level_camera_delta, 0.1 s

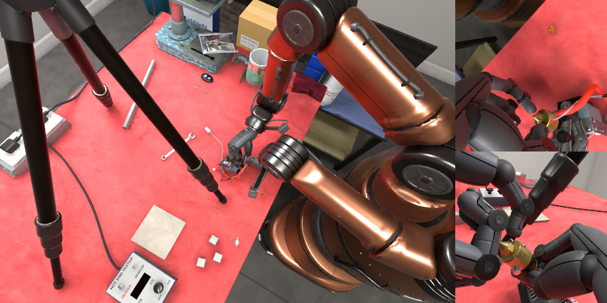R 81 647 242, 8 71 -70, -95 -16 -27, 0, tips 13 40 102, 19 37 104, 4 36 101, -8 37 47. L 103 606 243, -59 69 42, -77 -64 -4, 8, tips 16 -24 91, 17 -53 92, 5 -37 56, -8 -35 50. Camera 1466, 6 91 41, 100 -6 0

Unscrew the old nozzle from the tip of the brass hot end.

R500500500500500500500t509529480i490477483m499490492r500499500 L500501500500500500499t499500500i499500500m500500505r500501504
